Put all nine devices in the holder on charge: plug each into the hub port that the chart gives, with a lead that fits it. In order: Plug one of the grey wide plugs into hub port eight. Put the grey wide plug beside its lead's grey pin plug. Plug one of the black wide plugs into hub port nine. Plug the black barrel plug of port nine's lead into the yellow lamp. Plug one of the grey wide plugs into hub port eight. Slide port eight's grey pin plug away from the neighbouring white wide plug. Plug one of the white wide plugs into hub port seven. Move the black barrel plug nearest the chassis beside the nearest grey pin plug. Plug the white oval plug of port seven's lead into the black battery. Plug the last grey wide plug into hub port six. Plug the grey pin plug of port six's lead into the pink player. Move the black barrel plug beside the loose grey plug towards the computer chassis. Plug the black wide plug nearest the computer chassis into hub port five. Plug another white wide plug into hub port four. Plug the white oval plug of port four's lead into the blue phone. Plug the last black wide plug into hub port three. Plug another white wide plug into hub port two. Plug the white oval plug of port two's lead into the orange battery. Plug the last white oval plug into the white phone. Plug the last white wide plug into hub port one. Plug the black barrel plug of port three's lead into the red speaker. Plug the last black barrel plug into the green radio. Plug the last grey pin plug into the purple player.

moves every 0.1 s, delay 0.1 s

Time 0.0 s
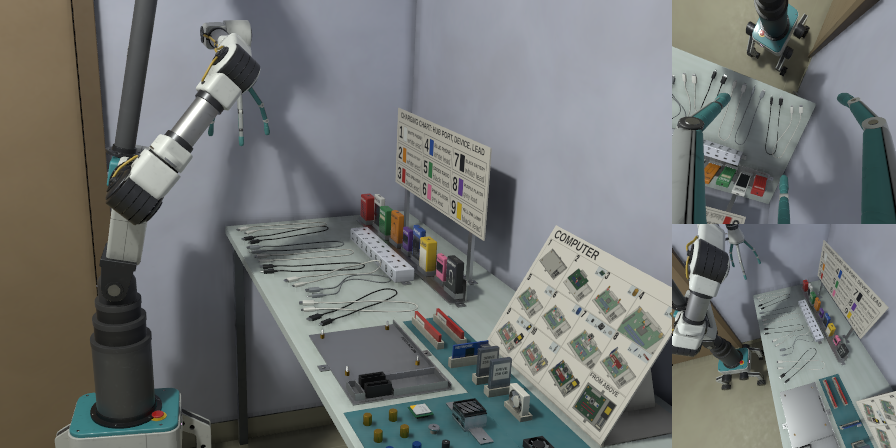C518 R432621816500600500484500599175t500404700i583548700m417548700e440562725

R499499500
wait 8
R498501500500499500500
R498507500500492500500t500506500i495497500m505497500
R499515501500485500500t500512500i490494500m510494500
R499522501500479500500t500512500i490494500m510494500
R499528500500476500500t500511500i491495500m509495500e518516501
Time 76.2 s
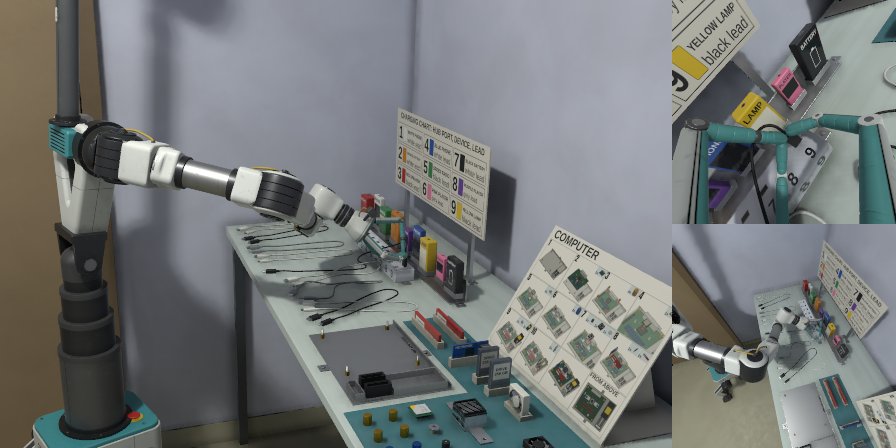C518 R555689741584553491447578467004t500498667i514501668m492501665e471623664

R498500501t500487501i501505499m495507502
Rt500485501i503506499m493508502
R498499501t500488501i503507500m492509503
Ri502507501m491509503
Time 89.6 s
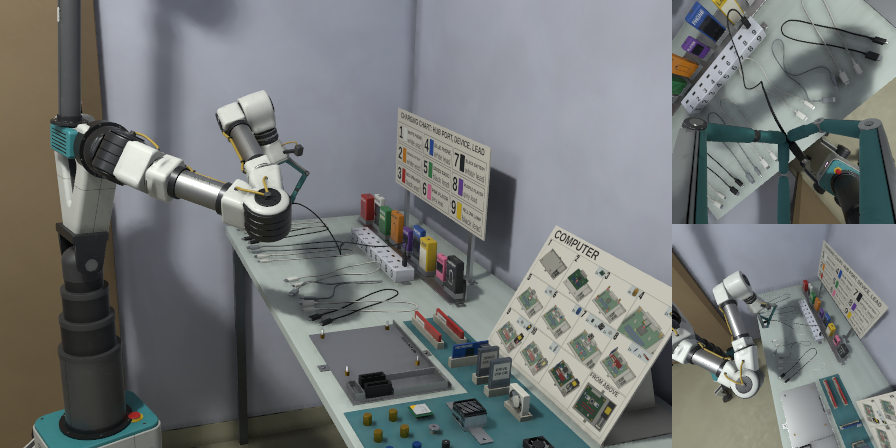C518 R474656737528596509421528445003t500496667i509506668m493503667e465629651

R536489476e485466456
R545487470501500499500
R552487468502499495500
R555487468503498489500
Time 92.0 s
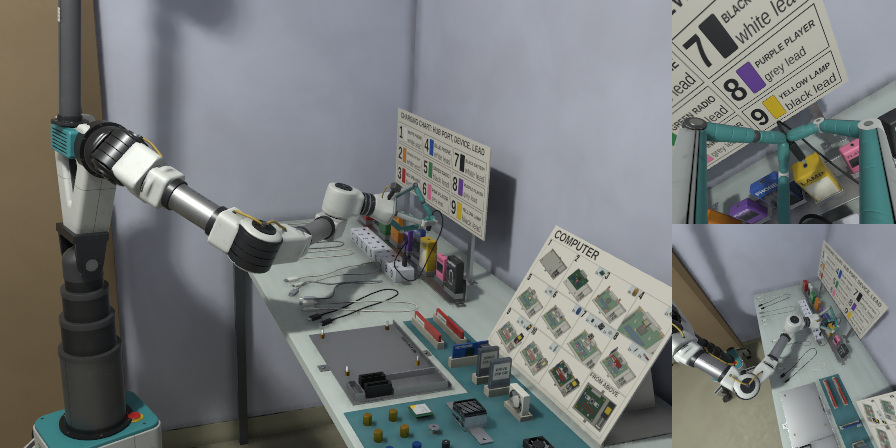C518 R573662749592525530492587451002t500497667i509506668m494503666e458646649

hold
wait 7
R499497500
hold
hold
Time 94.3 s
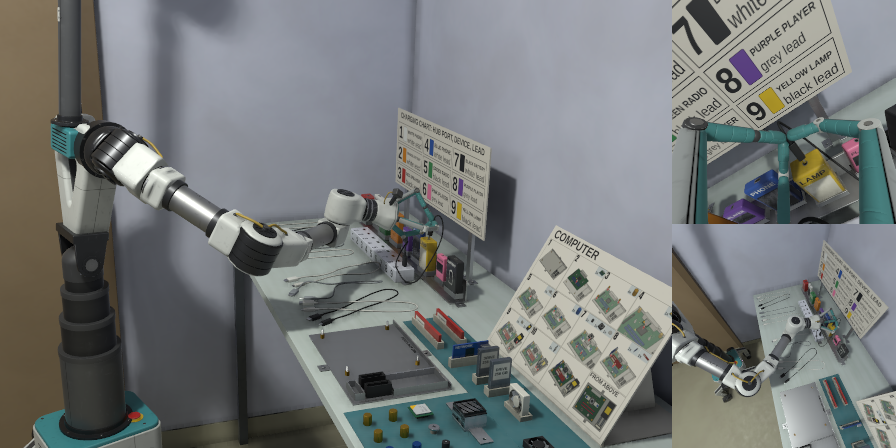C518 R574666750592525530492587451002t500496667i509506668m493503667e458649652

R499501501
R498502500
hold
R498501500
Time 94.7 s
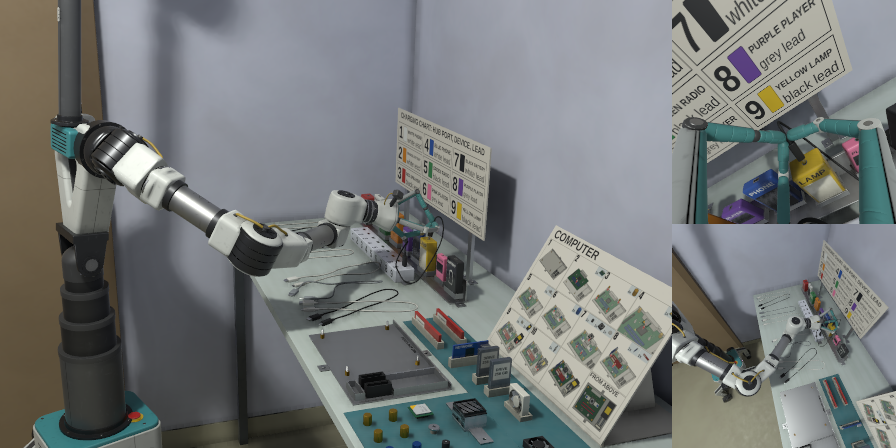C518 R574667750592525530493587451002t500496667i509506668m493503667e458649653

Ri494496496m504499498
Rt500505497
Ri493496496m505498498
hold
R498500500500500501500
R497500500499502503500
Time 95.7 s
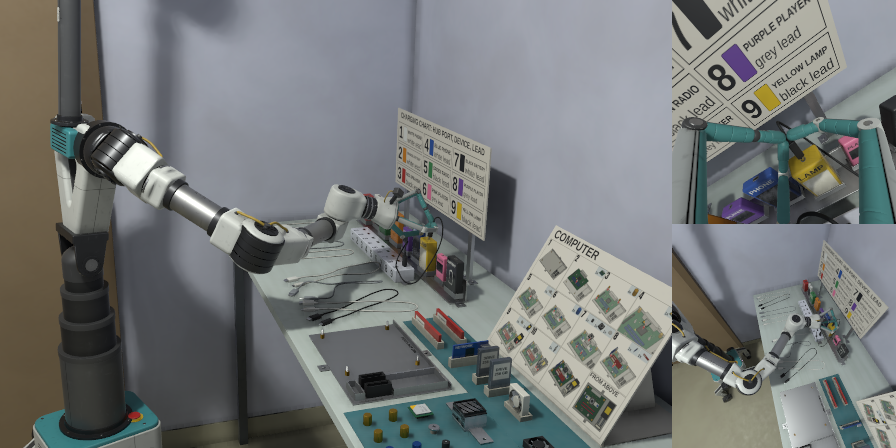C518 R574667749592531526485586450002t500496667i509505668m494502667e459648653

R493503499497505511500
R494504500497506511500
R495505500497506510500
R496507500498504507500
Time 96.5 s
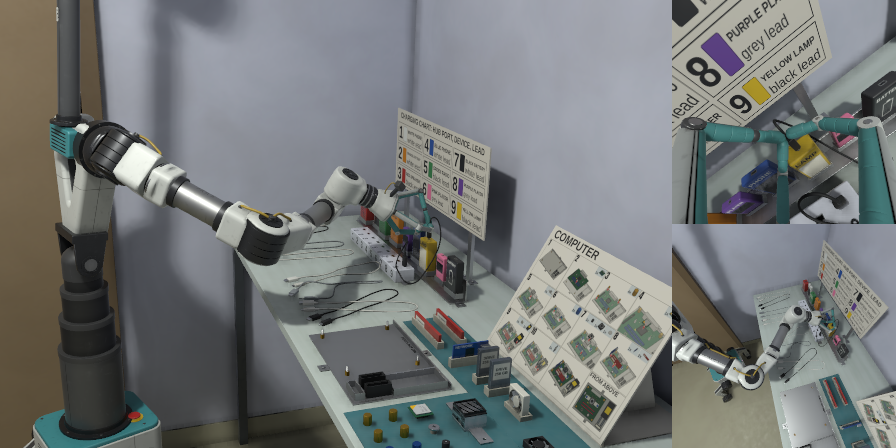C518 R571669748587546517468580449002t500495667i511503668m494501666e462645658

R499514499i491498496
R499515499
R499514499
hold
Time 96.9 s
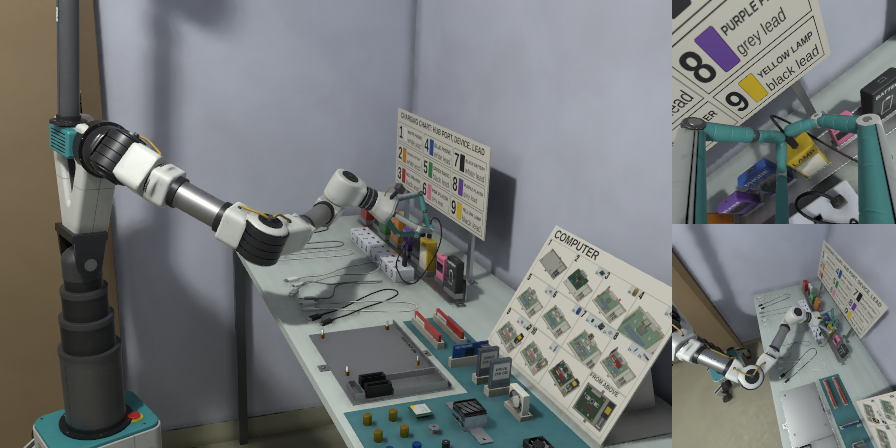C518 R571671748587546517468580449004t500495667i513500668m493500666e462646658

hold
R499509499
hold
hold
R499503500t500505498i492500497m504501498
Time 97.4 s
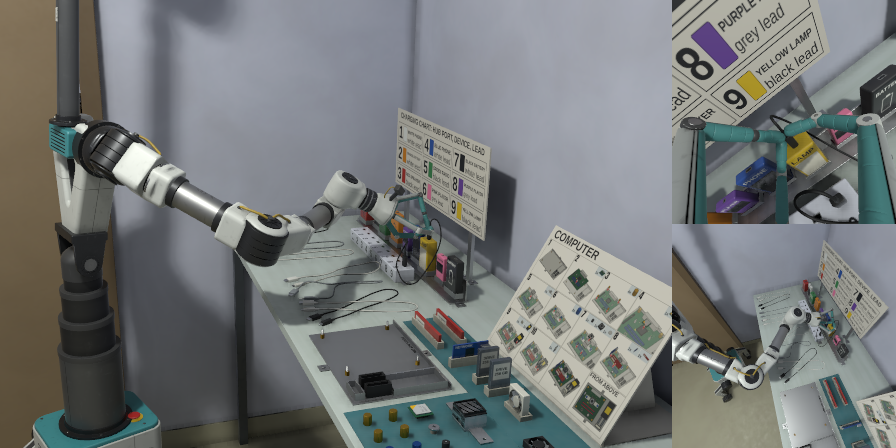C518 R571672748587546517467580449004t500495667i513500668m493500667e462646658

R498499500501500500500t500498499i497503498m499504499
R498498500t500490500i502506499m494507500
Rt500487500i504507500m492507501
R498497500t500488501i504508501m493506502
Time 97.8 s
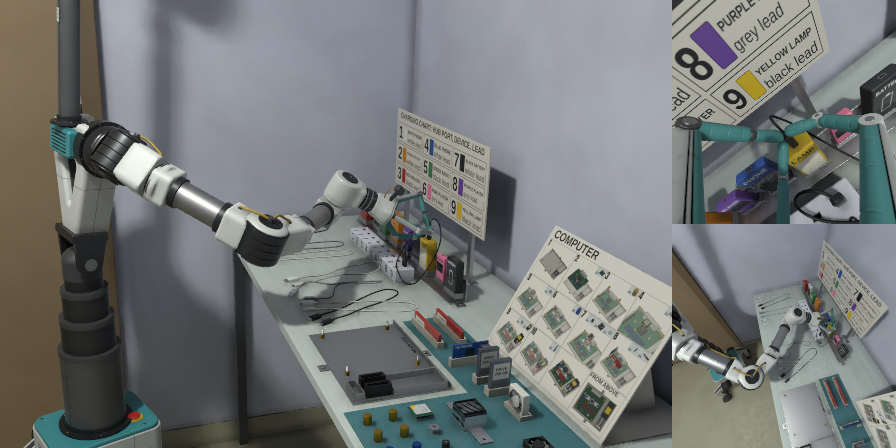C518 R571672748587547517467580449012t500489667i514501666m489505666e462646658

R498497500t500495501i502509502
R497495500t500499500i500503500m499501500
R496496500t500501500i499501500
R495496499
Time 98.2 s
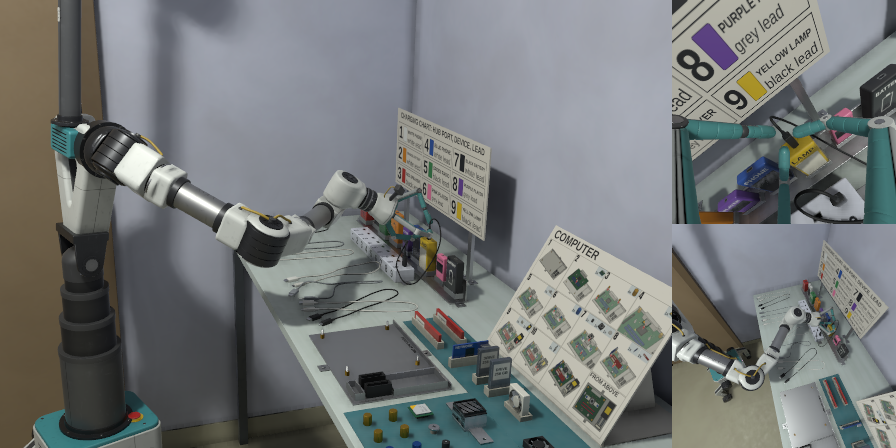C518 R571672748587546517467580450025t500481668i516510668m484509667e462646658

R493496499
R492494499
R489493499
R487492498
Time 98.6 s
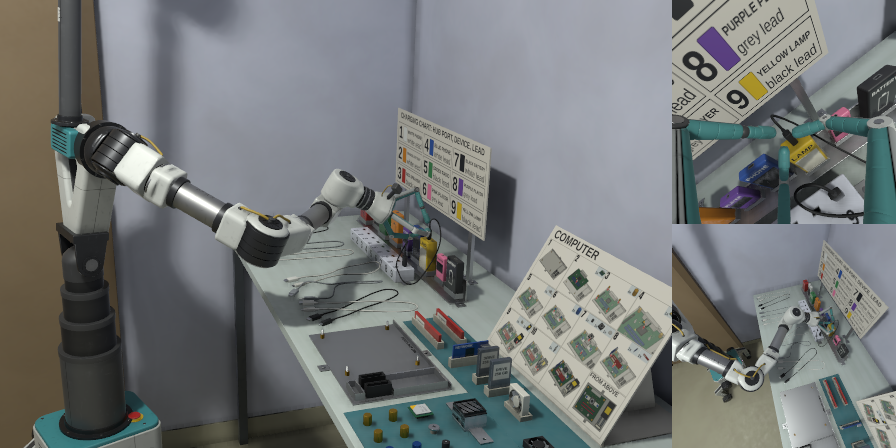C518 R569671748587546517467580450024t500482667i516509667m484509667e462646657

R485492497
R484490497
R483489497
R482484497
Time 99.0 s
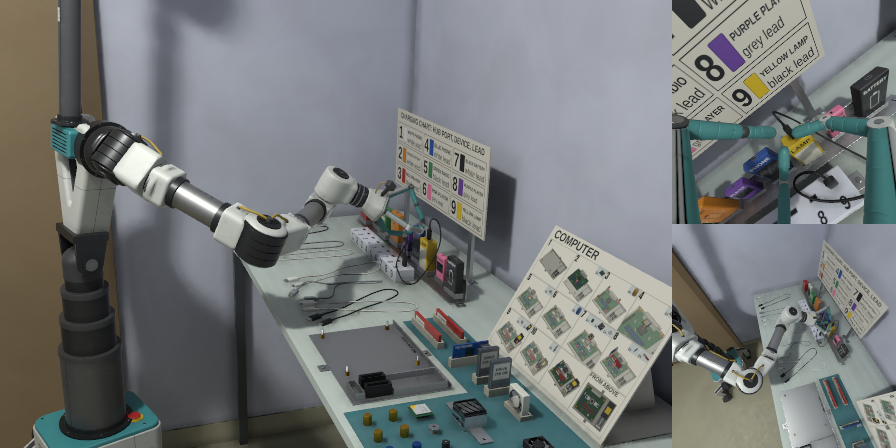C518 R565668747587546517468580450024t500482667i516509667m484509667e461645654

R479479496
R469476492499500502500
R458477487499500505500
R448483483499501512500
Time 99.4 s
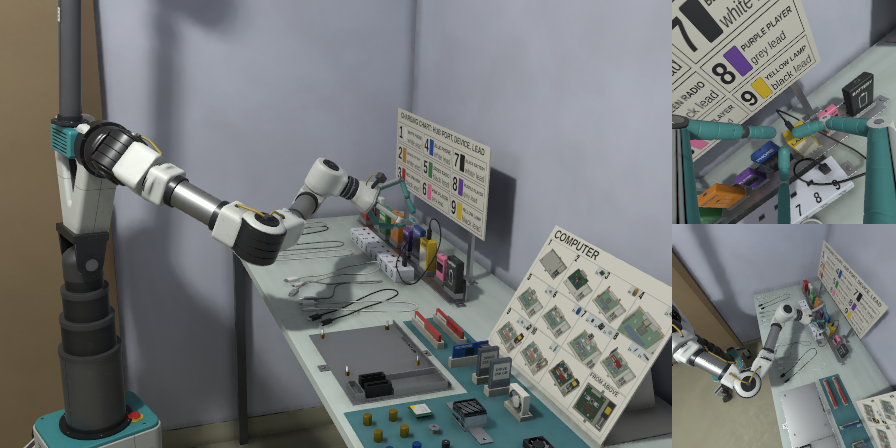C518 R557662745587547517467580449024t500482667i516509667m484509667e460642650

R443491482499502517500
R444499482500503522500
R446505484501505524500
R451508485501506524500
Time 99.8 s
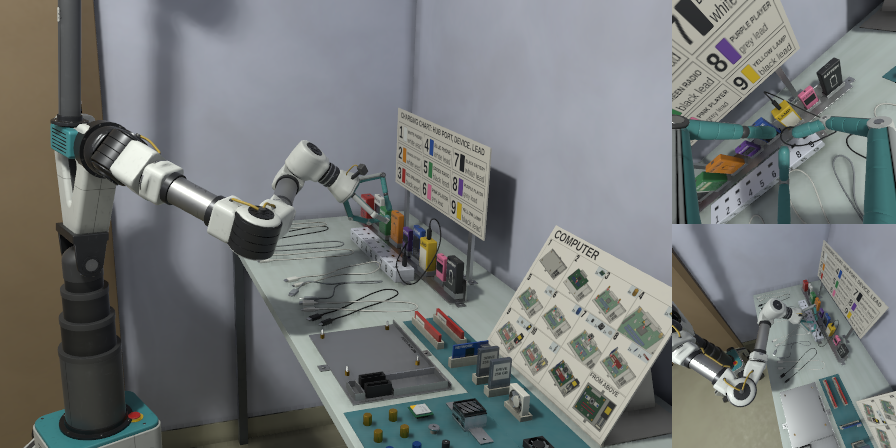C518 R539661739577562515452572451024t500482667i516509667m484509667e459637643

R453510486501507524500
R456511487501507524500
R458512487501508524500
R459514487501509524500
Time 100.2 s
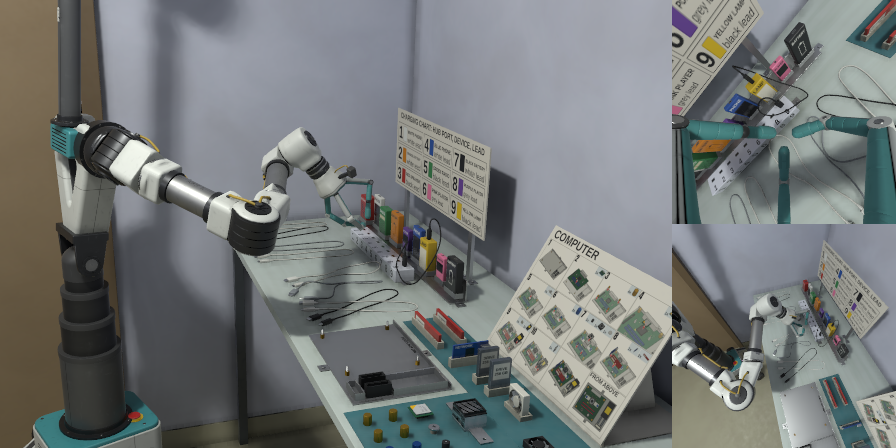C518 R523666734559580512431558456024t500482667i516509667m484509667e459633641

R459515487500509524500
R459516487500509524500
R460517487499510523500
R459520487498510523500
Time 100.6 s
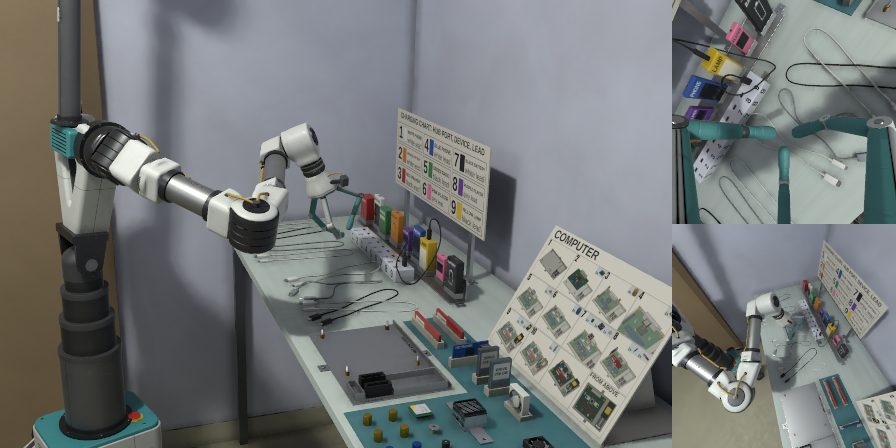C518 R509672730537592508414538465024t500482667i516509667m484509667e459631640

R458522487498510523500
R456526486498511523500
R455529485497511521500
R456533484497510517500
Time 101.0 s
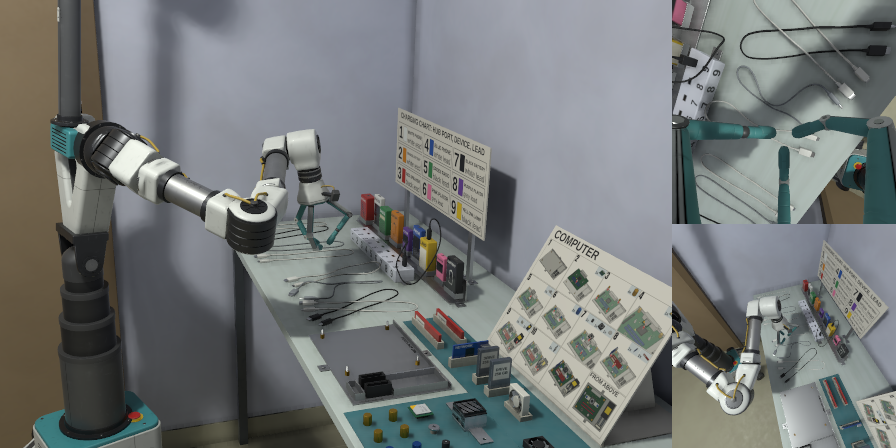C518 R494681725514599503404514475024t500482667i516509667m484509667e458631638

R460535485498508512500
R469531487499506507500
R479525490
R489515494
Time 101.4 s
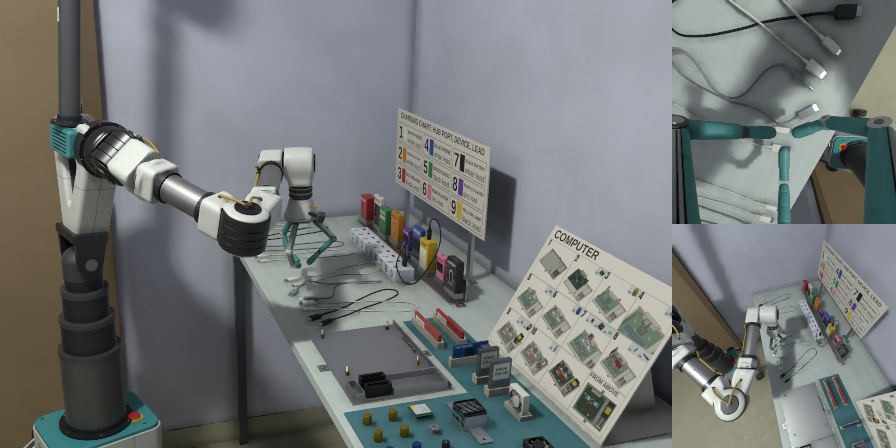C518 R481692720501600500401501484024t500482667i516509667m484509667e455631633

hold
hold
hold
hold
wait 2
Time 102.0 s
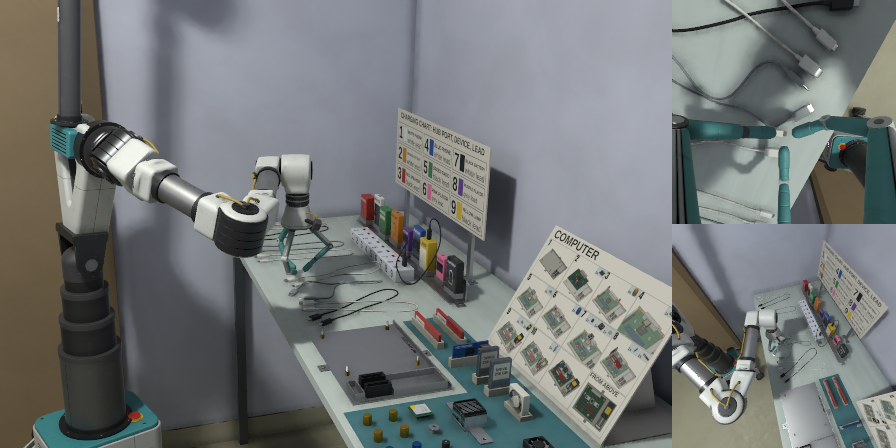C518 R479695719500600500401500484024t500482667i516509667m484509667e453631631

hold
Re501489497
Re502481496
Re503476496
Re502477495
Re502477496
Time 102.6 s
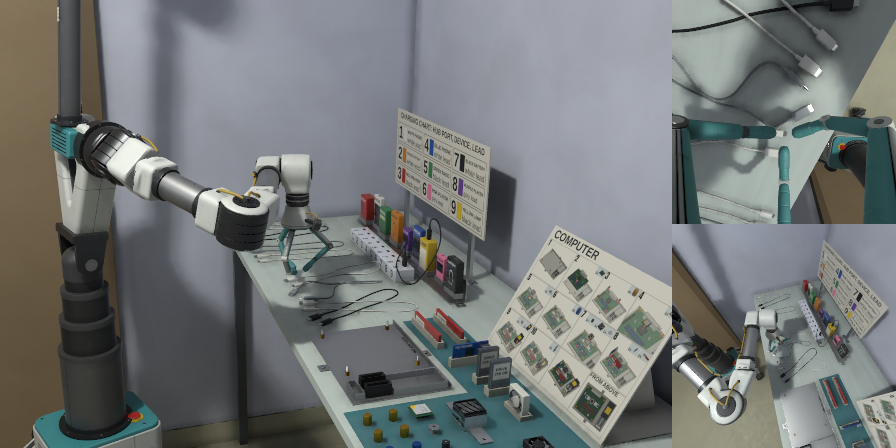C518 R479695719500600500401500484024t500482667i516509667m484509667e454626631

Re502480498
Re502481499
Re501483498
R499499500e501484499
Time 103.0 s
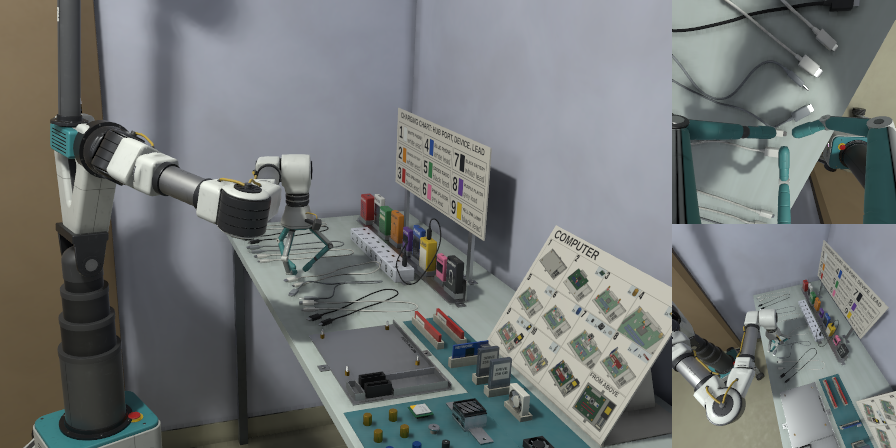C518 R479695719500600500401500484024t500482667i516509667m484509667e455620631

Re501484499
Re501486500
Re501484500
hold
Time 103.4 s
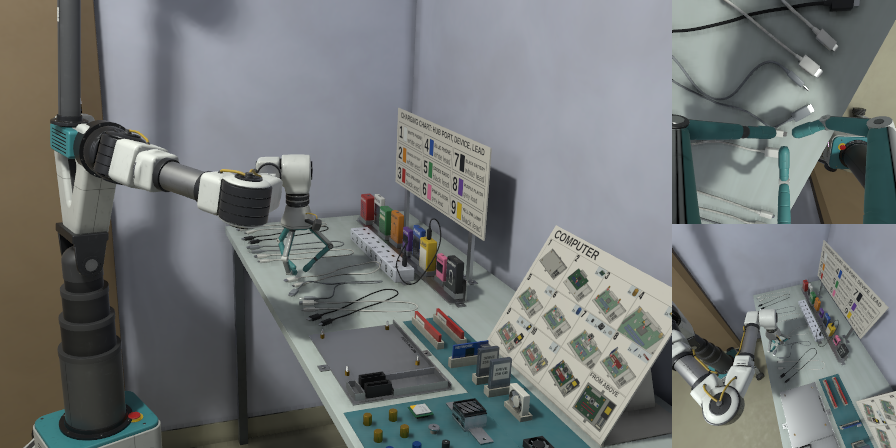C518 R479695719500600500401500484024t500482667i516509667m484509667e456615631

Re500484498
hold
Re501484501
Re501484501
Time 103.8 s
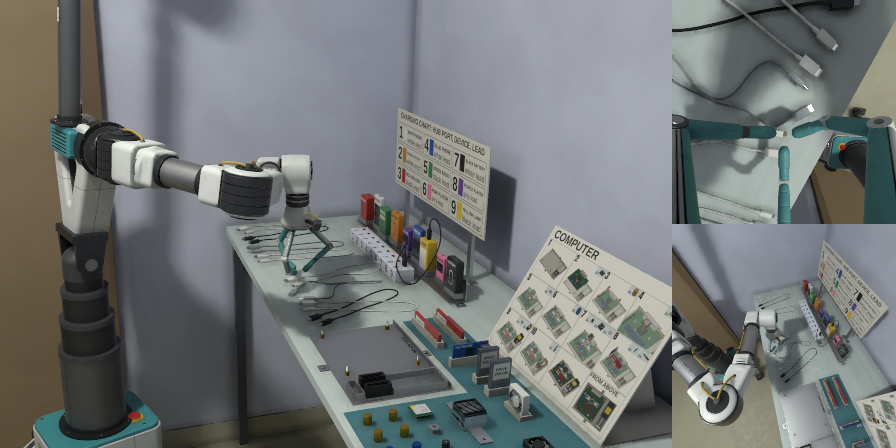C518 R479695719500600500401500484024t500482667i516509667m484509667e456610631

Re501482501
Re501483502
Re501484502
Re501484502
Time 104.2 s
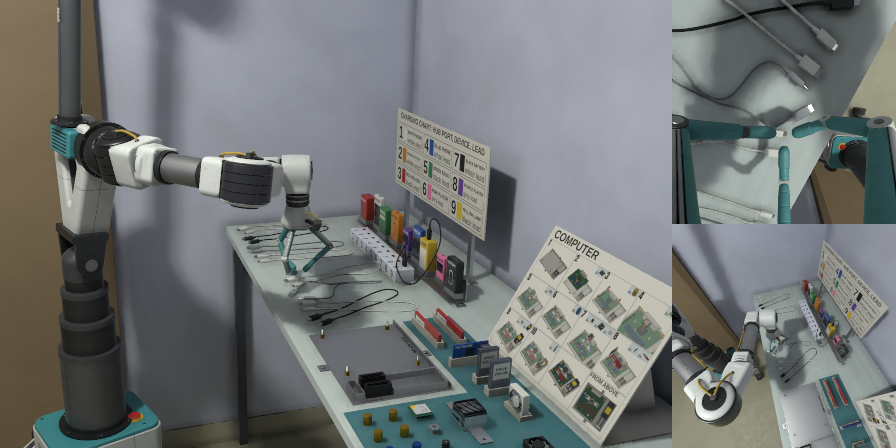C518 R479695719500600500401500484024t500482667i516509667m484509667e457605631

hold
hold
R498499500
hold
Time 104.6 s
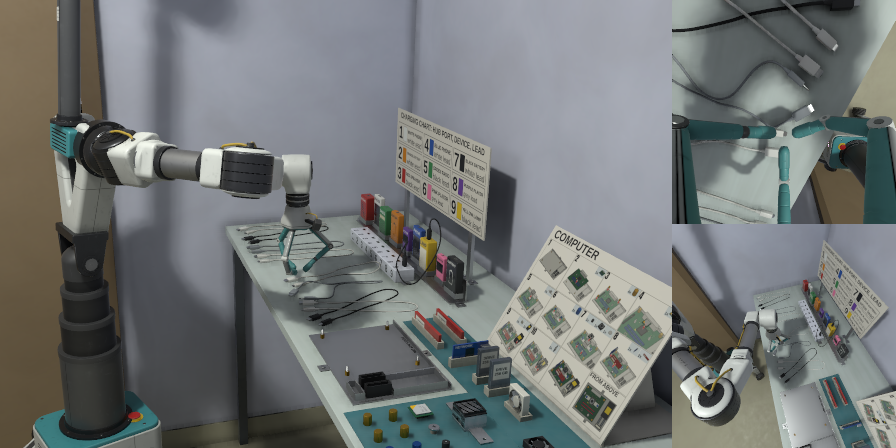C518 R479695719500600500401500484024t500482667i516509667m484509667e457600632

hold
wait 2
R496501493t500496500i503502500m496502500
R494504485500499500500e488514484
R491509476e483517477
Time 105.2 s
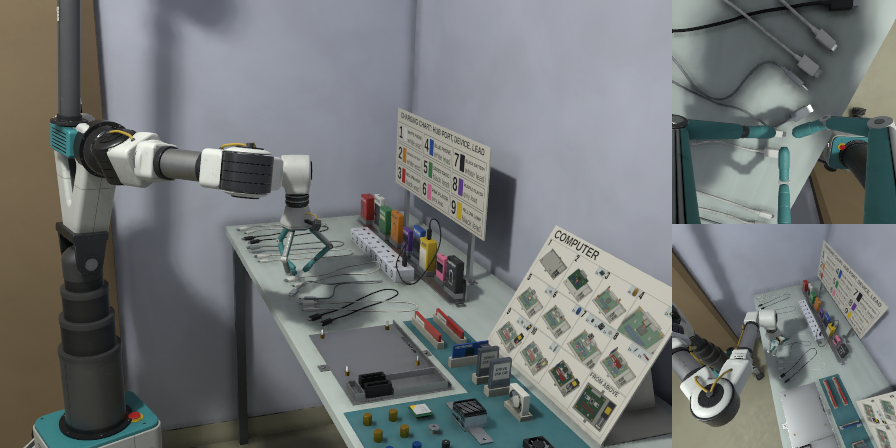C518 R479695718500600500401500484028t500480667i517510667m483510667e457601632

R490513472499498500500
R491518476
R494522482
R496521490
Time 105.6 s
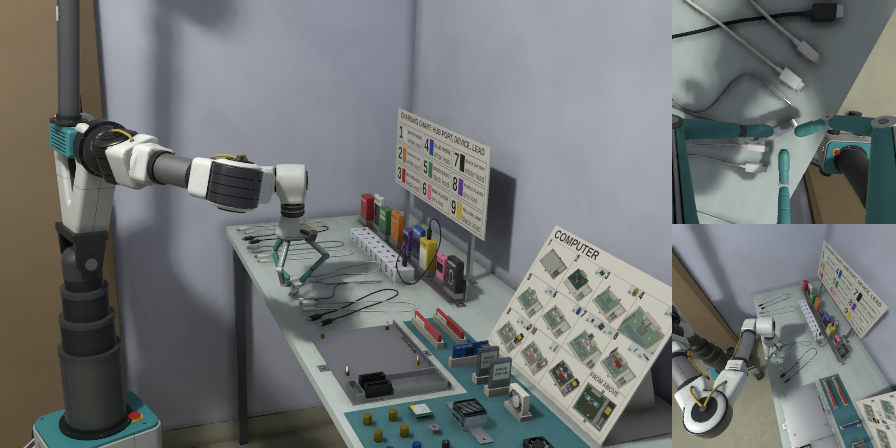C518 R476700710500600500402500483032t500478667i519511667m481511667e452605625

R497518495
R498512499
R498508500
hold
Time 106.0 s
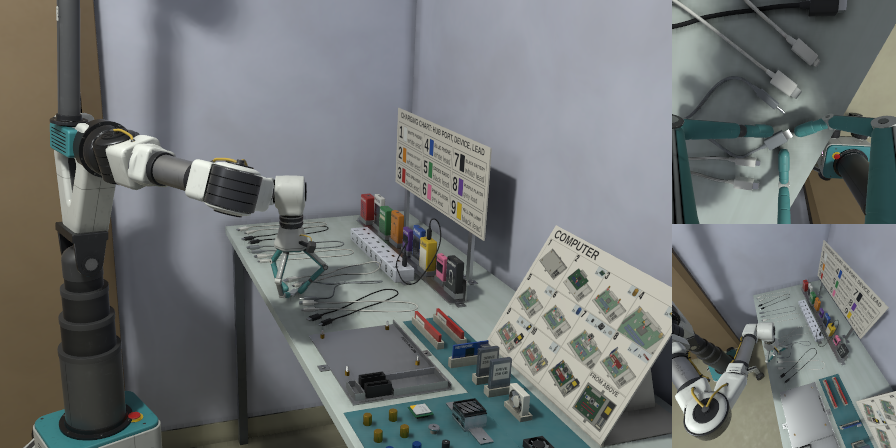C518 R476706708500600500402500482032t500478667i519511667m481511667e451607624

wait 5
R499499501
hold
hold
Rt500505500i496497500m504498500
